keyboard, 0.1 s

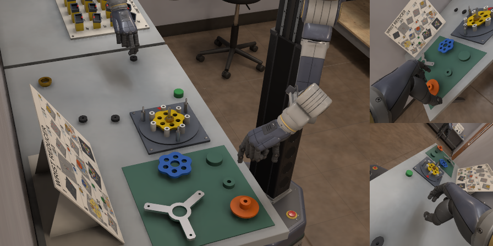R -158 991 1652, 0 100 0, 42 0 -91, 37, tips 15 21 124, 24 73 125, 6 73 125, -10 41 66, -22 39 59. L 239 989 1083, -1 100 0, 100 1 9, 55, tips 15 1 125, 15 -95 125, 6 -43 74, -10 -41 65, -21 -39 60. Base. Camera 1125, 2 63 78, 100 -4 0

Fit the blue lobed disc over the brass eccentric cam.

R> x1 B -10 -15 0.0
